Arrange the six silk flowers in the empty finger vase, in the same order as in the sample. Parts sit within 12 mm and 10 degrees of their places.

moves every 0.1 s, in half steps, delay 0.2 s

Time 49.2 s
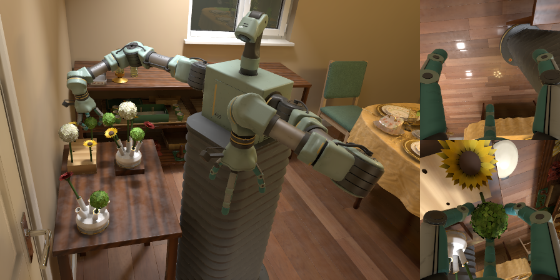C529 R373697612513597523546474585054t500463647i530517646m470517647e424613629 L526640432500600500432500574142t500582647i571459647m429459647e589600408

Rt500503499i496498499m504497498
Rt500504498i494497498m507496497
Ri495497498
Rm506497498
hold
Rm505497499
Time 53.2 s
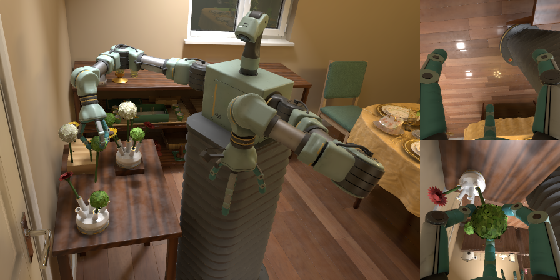C529 R410669519526590464596479516047t500466646i527514646m474515646e414611609 L526640432500600500432500574142t500582647i571459647m429459647e589600408

R504500494498502500500
R502498500
hold
hold
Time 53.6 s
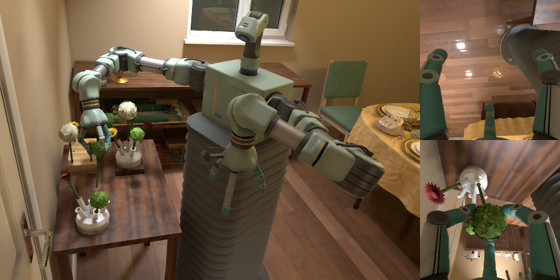C529 R412671515525589463597479513048t500466647i527515646m473514647e413613606 L526640432500600500432500574142t500582647i571459647m429459647e589600408

Rm505498498
hold
R500498504
hold
hold
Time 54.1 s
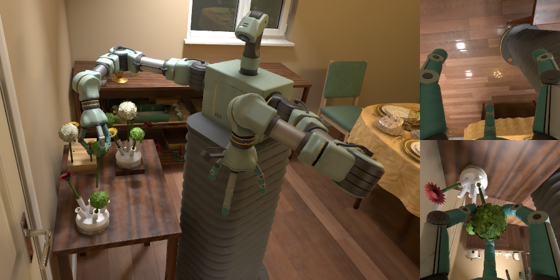C529 R412671515525589462597478513048t500466647i527515646m473514646e413613606 L526640432500600500432500574142t500582647i571459647m429459647e589600408

R502498502
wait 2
R502506500
R502514500
R502522496
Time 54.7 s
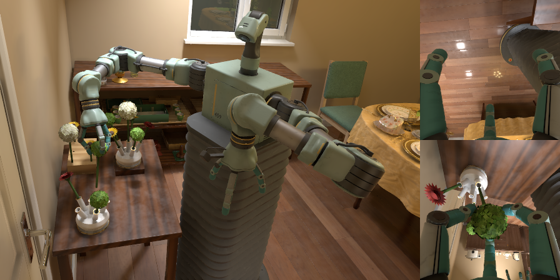C529 R412671515525589462597478513047t500466647i527515646m474515646e413613606 L526640432500600500432500574142t500582647i571459647m429459647e589600408

R503528492
R501532486
R501538482e492512473
R502542480e492510473
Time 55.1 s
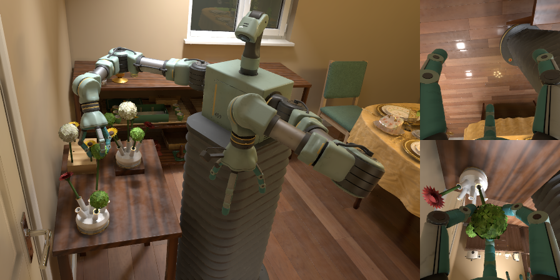C529 R412674515525589462597478513047t500466647i527515646m474515646e413614606 L526640432500600500432500574142t500582647i571459647m429459647e589600408

R502544480e492512471
R501540482e494518475
R503534486i495497498m503498499e496518480
R503522490
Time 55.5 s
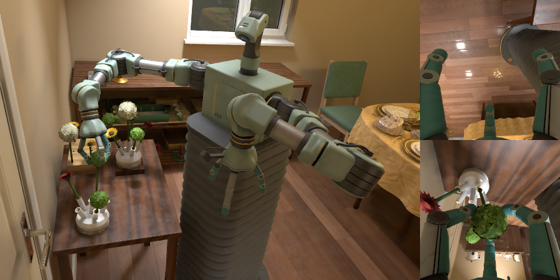C529 R411681512525589462597478513047t500466647i527515646m474515646e412616602 L526640432500600500432500574142t500582647i571459647m429459647e589600408

R502510496
hold
hold
hold
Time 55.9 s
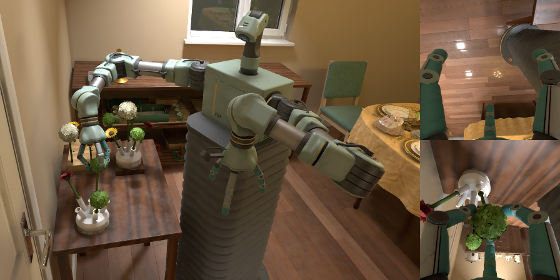C529 R411685510525589462597478513047t500466647i527515646m473515646e411618600 L526640432500600500432500574142t500582647i571459647m429459647e589600408

R502496502t500503499i497498499m503498499
R502494502t500501500i499499500m501499500
R500492504t500499500i501500500m499500500
R500492504t500498500i502501500m498501500
R500490506t500497500i503502500m497502500
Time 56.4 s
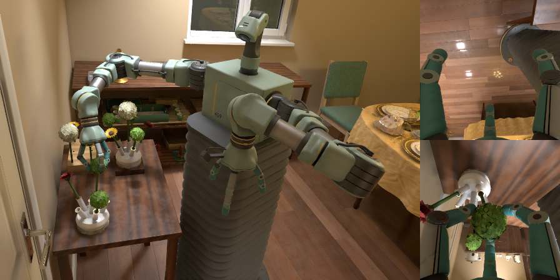C529 R411685510525589462597479513049t500466647i527515646m473515646e411618600 L526640432500600500432500574142t500582647i571459647m429459647e589600408

R499488508t500496500i504502500m496502500
R497480514t500489500i510507500m489506500
R494470522t500482500i517511500m483510500
R487464533502504502500t500483499i517511500m483510500
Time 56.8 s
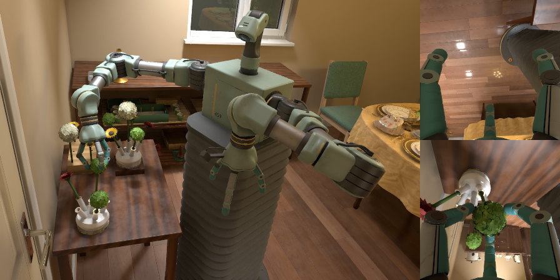C529 R411684511525589462597479513060t500460647i533518646m468518646e411617601 L526640432500600500432500574142t500582647i571459647m429459647e589600408

R478462546504508502500
R466464569510516505500t500496500
R454464591513522507500i502501500
R445462608517528509500
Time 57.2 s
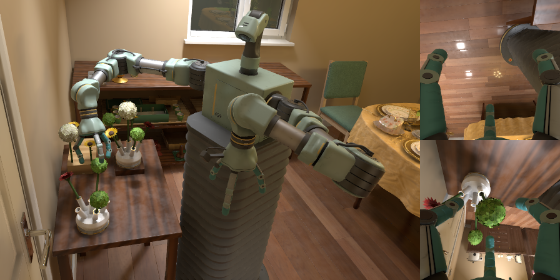C529 R408679516523590463597479510096t500444646i548528647m452527647e412616605 L526640432500600500432500574142t500582647i571459647m429459647e589600408

R438462619521534510500
R436462623523538512500
R436462623525542512500
R438462619525544514500
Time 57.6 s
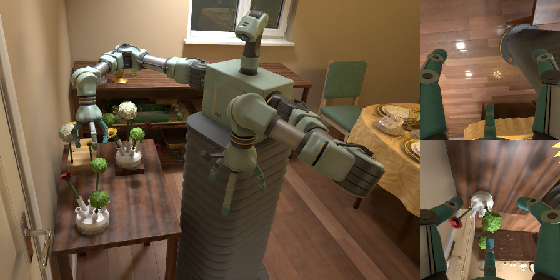C529 R398673535512594470598485490098t500443647i549528647m451528646e418612618 L526640432500600500432500574142t500582647i571459647m429459647e589600408

R438462615525544514500
R439462611525544514500
R439462609525544514500
R439466607527544512500
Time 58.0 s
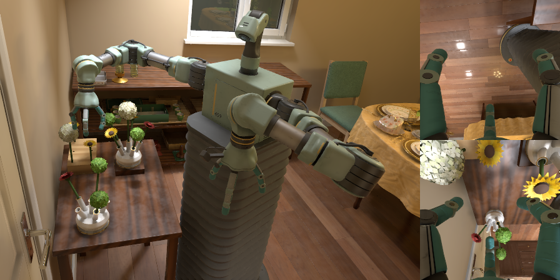C529 R389668551501598479595493469098t500443647i549528647m451528646e422610625 L526640432500600500432500574142t500582647i571459647m429459647e589600408

R437470607527544512500
R435484607527544514500
R433504609525544514500
R433530605525542514500
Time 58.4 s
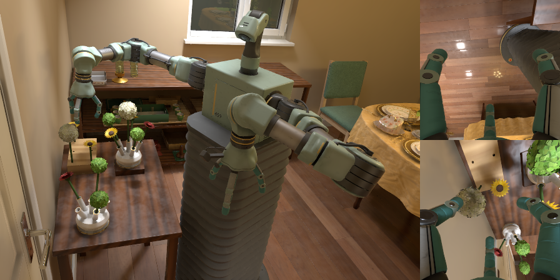C529 R379664569491599494585505447098t500443647i549528647m451528646e425609629 L526640432500600500432500574142t500582647i571459647m429459647e589600408

R433554603525542514500
R438578595525542514500
R440590589525540512500
R447596578521534512500e482512472 Le500500500
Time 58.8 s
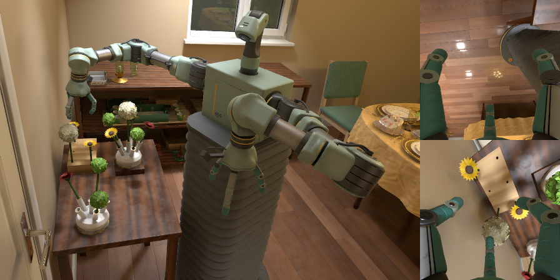C529 R368669585484598510570518431098t500443647i549528647m451528646e426610631 L526640432500600500432500574142t500582647i571459647m429459647e589600408

R456592569519530510500
R468578552513522509500
R479560538509516507500
R488536523
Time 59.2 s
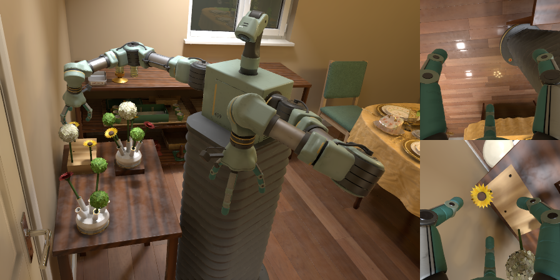C529 R359684598483595525554530422098t500443647i549528647m451528646e423613628 L526640432500600500432500574142t500582647i571459647m429459647e589600408

R497518512
R500504504502502502500
hold
hold
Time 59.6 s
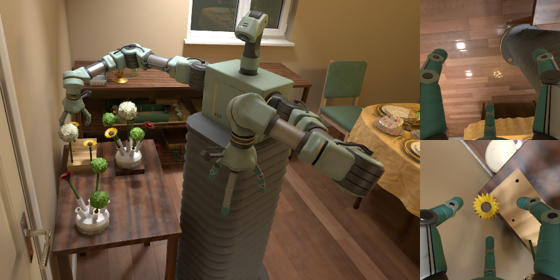C529 R357690602482594529550534420098t500443647i549528647m451528646e422614625 L526640432500600500432500574142t500582647i571459647m429459647e589600408

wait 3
R504496498
R504494498
R504494498
hold
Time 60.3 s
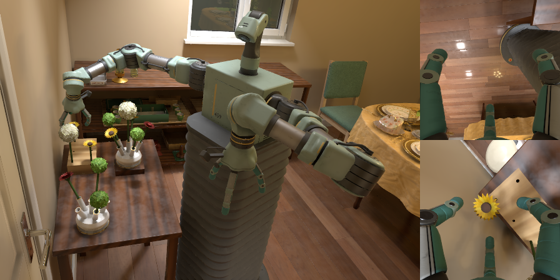C529 R357691602482594529549534420098t500443647i549528647m451528646e422614625 L526640432500600500432500574142t500582647i571459647m429459647e589600408

hold
hold
R498518506t500506500i496497500m505498500
R493542511
R486568521i495498500m505498500
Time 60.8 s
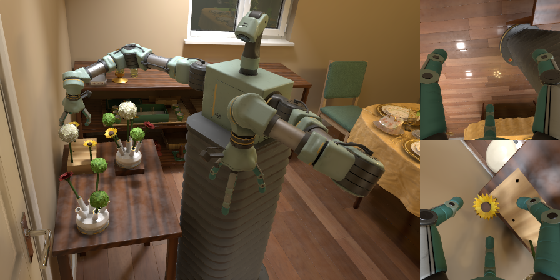C529 R357690602482594529549534420097t500443647i549528647m451528646e422614625 L526640432500600500432500574142t500582647i571459647m429459647e589600408

R484582525t500502500i497499500
R486578525t500504500i491495500m509495500
R490564521t500501500i499499500m501499500
R495538514m499500500
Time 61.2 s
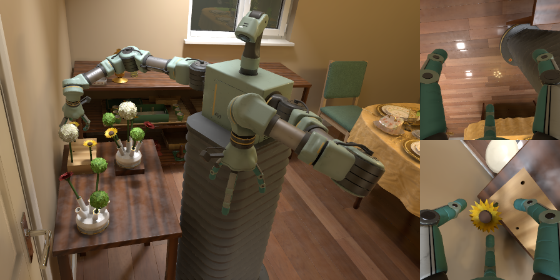C529 R354703605482594529549534420084t500450647i543525647m457525646e420618622 L526640432500600500432500574142t500582647i571459647m429459647e589600408

hold
R502504502
hold
hold
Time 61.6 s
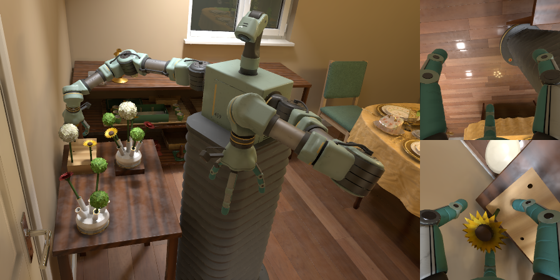C529 R353708607482594529549534420084t500450647i543525647m457525646e419621620 L526640432500600500432500574142t500582647i571459647m429459647e589600408

hold
Ri489494501m511494501
Ri494497503m506496503
Ri494496503m506496503
Ri494496503m506496503
Ri492495502m508496502
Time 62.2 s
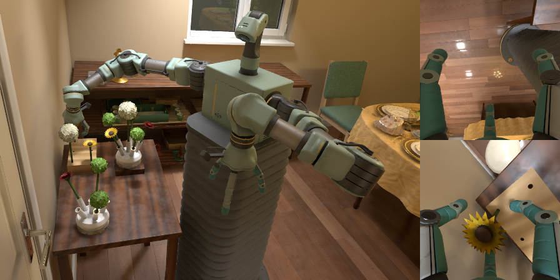C529 R353708607482594529549534420075t500450647i537522648m463521648e419621620 L526640432500600500432500574142t500582647i571459647m429459647e589600408

Ri491495501m509495501
Ri489494500m511494500
Ri488494499m511493499
Ri488493498m512493498
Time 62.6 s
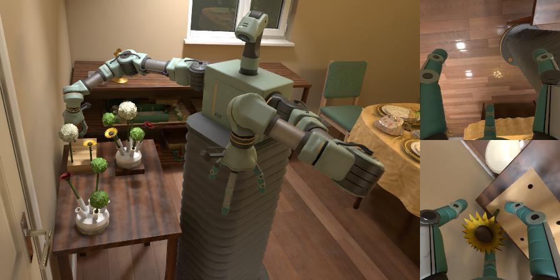C529 R353708607482594529549534420064t500450647i531517651m469518651e419621620 L526640432500600500432500574142t500582647i571459647m429459647e589600408

Ri488493497m512493497
Ri488493497m512493497
hold
hold
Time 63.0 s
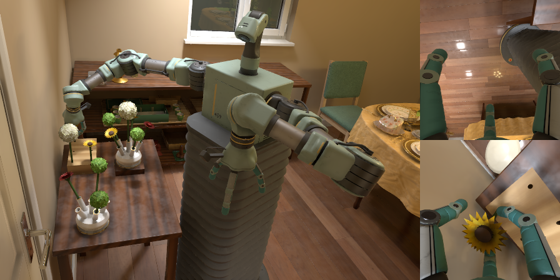C529 R353708607482594529549534420044t500450647i517510649m483510649e419621620 L526640432500600500432500574142t500582647i571459647m429459647e589600408

Ri497498499m504498499
R504492500i495498498m506498498
R504476500i493498496m508498496
R502456500i492497495m509498495
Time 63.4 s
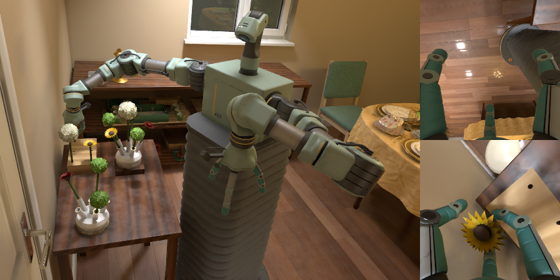C529 R353708607482594529549534420033t500450647i511505648m489505648e419621620 L526640432500600500432500574142t500582647i571459647m429459647e589600408

R502432500i491498495m509499495
R504418498i490498494m510499494
R509418493
R517426483
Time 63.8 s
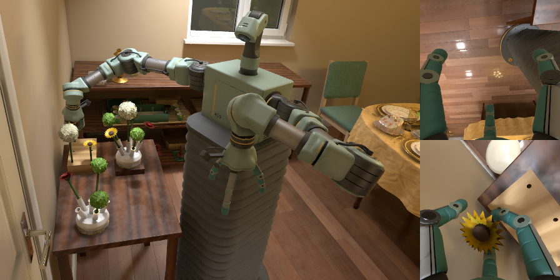C529 R353702607482594529549534420031t500450647i510504646m491504646e421618623 L526640432500600500432500574142t500582647i571459647m429459647e589600408

R533426465500496500500
R549422446502492498500
R562416427502486496500
R571412414502480496500
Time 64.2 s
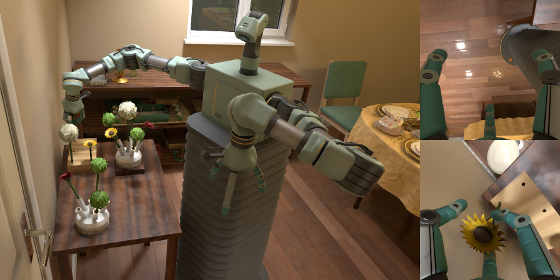C529 R356690604481594529550534420031t500450647i510504646m491504646e423614627 L526640432500600500432500574142t500582647i571459647m429459647e589600408

R576410404504476494500
R577410398504472494500e488470477
R575414392505470492500e479462462
R571418389505468492500
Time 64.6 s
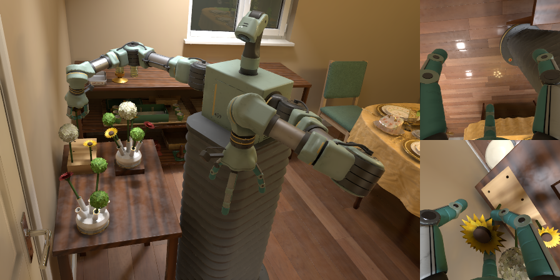C529 R365679592481594528557534426031t500450647i509504646m491504645e423612627 L526640432500600500432500574142t500582647i571459647m429459647e589600408

R570422385505466492500
R566426383505464492500
R562430379507462493500
R558436374507462493500
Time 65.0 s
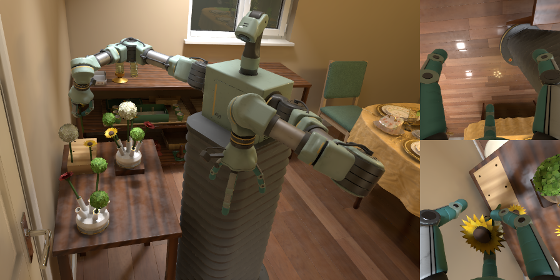C529 R377665572479594527572534439031t500450647i509504645m491504645e419605619 L526640432500600500432500574142t500582647i571459647m429459647e589600408

R555442368507460491500
R551450364505460490500
R550458360505460490500
R546468357505460492500
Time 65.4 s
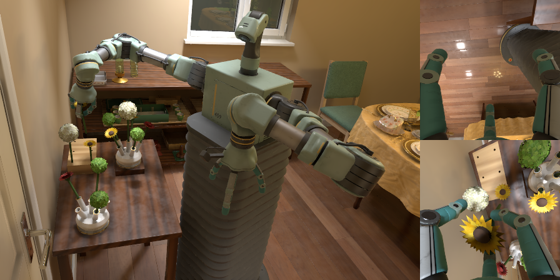C529 R385655552477594526584532457031t500450647i509504645m491504645e413598604 L526640432500600500432500574142t500582647i571459647m429459647e589600408

R542480355505460492500
R538492355505458492500
R534504354505460492500
R530518354505460492500
